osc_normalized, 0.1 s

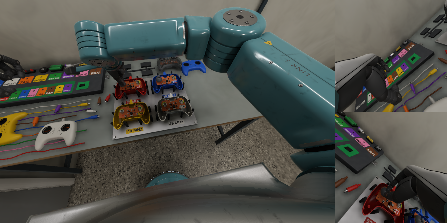R 570 107 70, 1 1 -100, 100 0 1, 0, tips 15 35 124, 16 56 126, 7 44 68. L 527 390 141, 0 0 -100, -100 -1 0, 28, tips 16 -17 107, 16 -77 108, 6 -43 74. Base. Camera 198 -13 400, 50 -10 -86, -19 -98 0

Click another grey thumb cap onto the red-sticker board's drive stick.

[0.000, 0.000, 0.011, 0.000, 0.000, 0.000, 1.00, 0.000, 0.000, 0.000, 0.000, 0.000, 0.000, 0.000, 0.000, 0.000, 0.000, 0.000, 0.000, 0.000, 0.000, 0.000, 0.41, 0.000, 0.000, 0.000, 0.000, 0.000, 0.000, 0.000, 0.000, 0.000, 0.000, 0.000, 0.000]
